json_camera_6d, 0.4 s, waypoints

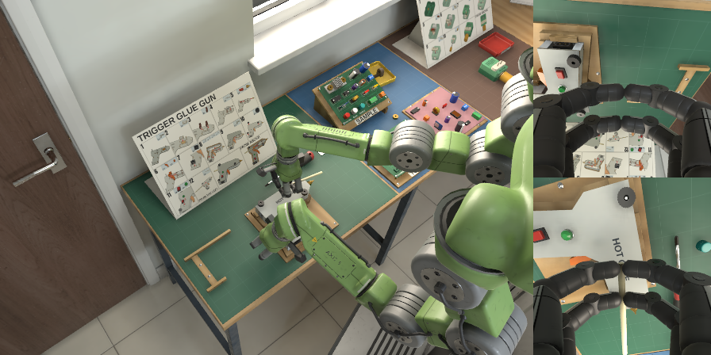R 56 31 1412, 0 59 81, -44 -73 53, 1, tips 18 -9 130, 18 8 130, -18 8 131, -18 -9 131. L 7 176 1260, -22 34 91, -76 52 -38, 0, tips 18 9 129, 18 -6 128, -18 -8 129, -18 6 129. Base. Camera 2009, 0 -58 -81
{"right": {"position": [0.056, 0.031, 1.412], "rotation": [-0.900, 0.351, -0.257, -0.435, -0.730, 0.527], "gripper": 0.001, "thumb": [0.018, -0.009, 0.130], "index": [0.018, 0.008, 0.130], "middle": [-0.018, 0.008, 0.131], "ring": [-0.018, -0.009, 0.131]}, "left": {"position": [0.007, 0.176, 1.260], "rotation": [0.606, 0.783, -0.141, -0.764, 0.522, -0.379], "gripper": 0.000, "thumb": [0.018, 0.009, 0.129], "index": [0.018, -0.006, 0.128], "middle": [-0.018, -0.008, 0.129], "ring": [-0.018, 0.006, 0.129]}, "base": [0.000, 0.000, 0.000]}

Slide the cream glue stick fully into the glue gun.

{"right": {"position": [0.047, 0.035, 1.414], "rotation": [-0.900, 0.358, -0.248, -0.435, -0.728, 0.529], "gripper": 0.000, "thumb": [0.018, -0.003, 0.126], "index": [0.018, -0.003, 0.123], "middle": [-0.018, -0.003, 0.123], "ring": [-0.018, 0.004, 0.123]}, "left": {"position": [-0.002, 0.180, 1.263], "rotation": [0.609, 0.780, -0.145, -0.764, 0.528, -0.371], "gripper": 0.000, "thumb": [0.018, -0.002, 0.122], "index": [0.018, 0.009, 0.118], "middle": [-0.018, 0.008, 0.118], "ring": [-0.018, -0.008, 0.118]}, "base": [0.052, 0.053, 0.174]}
